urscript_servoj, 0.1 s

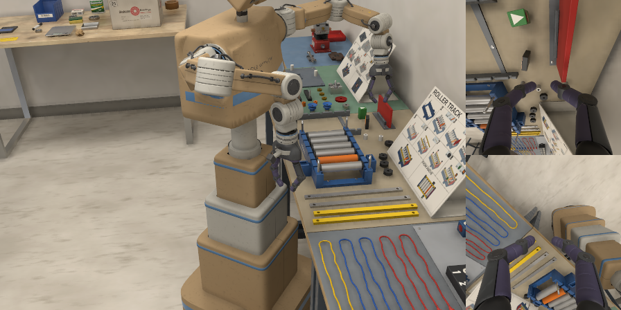R joints 118 48 -124 119 -70 10 -12, 342 -326 186, 0 0 -100, -98 18 0, 27, tips 0 -22 146, 0 21 147. L joints 94 75 -105 89 -68 10 -41, 366 489 128, 13 -20 -97, 83 56 0, 23, tips 0 20 146, 0 -20 146. Torso joints 575. Base. Camera 876 -1415 995, -47 72 -50, 85 52 -5
servoj([2.0638, 0.8291, -2.1715, 2.0740, -1.2143, 0.1691, -0.2096]) # right
rq_move(200) # right
set_thumb([0.000, -0.022, 0.146]) # right
set_index([0.000, 0.021, 0.147]) # right
servoj([1.6439, 1.3086, -1.8400, 1.5518, -1.1833, 0.1782, -0.7135]) # left
rq_move(208) # left
set_thumb([0.000, 0.020, 0.146]) # left
set_index([0.000, -0.020, 0.146]) # left
set_torso([0.575])
set_base([0.000, 0.000, 0.0000])

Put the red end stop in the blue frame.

servoj([2.0637, 0.8288, -2.1715, 2.0730, -1.2141, 0.1694, -0.2102]) # right
servoj([1.6446, 1.3071, -1.8411, 1.5305, -1.1863, 0.1862, -0.7322]) # left
rq_move(207) # left
set_thumb([0.000, 0.021, 0.146]) # left
set_index([0.000, -0.021, 0.146]) # left
set_base([0.000, 0.000, -0.0001])
